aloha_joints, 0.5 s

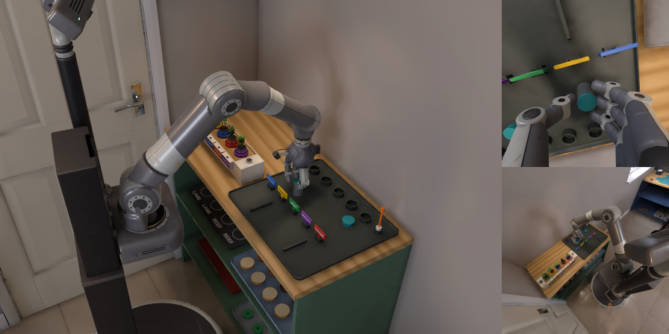R joints 12 36 26 97 -32 59 -76, 626 92 66, 1 4 -100, 15 99 4, 30, tips 0 -26 175, 30 19 177, 0 28 179, -30 20 177. Torso joints 741. Base. Camera -47 -1231 1309, 27 73 -62, 94 -35 0
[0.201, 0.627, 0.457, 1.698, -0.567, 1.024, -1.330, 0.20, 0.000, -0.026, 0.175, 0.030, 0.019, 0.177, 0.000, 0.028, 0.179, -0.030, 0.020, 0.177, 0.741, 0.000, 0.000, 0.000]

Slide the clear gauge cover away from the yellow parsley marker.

[0.202, 0.627, 0.457, 1.699, -0.566, 1.021, -1.329, 0.19, 0.000, -0.027, 0.175, 0.030, 0.020, 0.177, 0.000, 0.028, 0.179, -0.030, 0.021, 0.177, 0.741, 0.000, 0.000, 0.000]
